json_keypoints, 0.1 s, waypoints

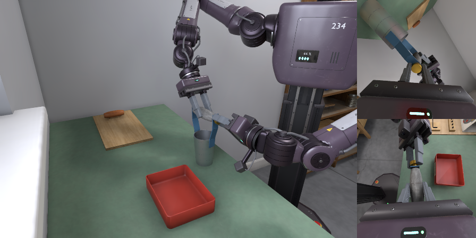R 357 -311 973, 30 51 -80, 86 -50 1, 32. L 393 -248 972, -51 -86 -1, 61 -37 70, 26. Base. Camera 1036 -80 1268, -82 -40 -41, -43 90 -1
{"right": {"points": [320.1, -372.6, 1069.8, 333.9, -298.0, 973.1, 379.2, -324.4, 973.5]}, "left": {"points": [453.8, -144.9, 973.0, 407.1, -256.9, 988.2, 378.8, -239.9, 955.5]}, "base": [0.0, 0.0, 0.000]}

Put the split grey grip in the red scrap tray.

{"right": {"points": [320.0, -372.8, 1069.6, 347.8, -306.5, 972.9, 365.0, -316.6, 973.1]}, "left": {"points": [454.0, -144.8, 972.2, 402.3, -253.6, 970.6, 384.7, -243.3, 972.2]}, "base": [-0.3, -0.4, 0.000]}
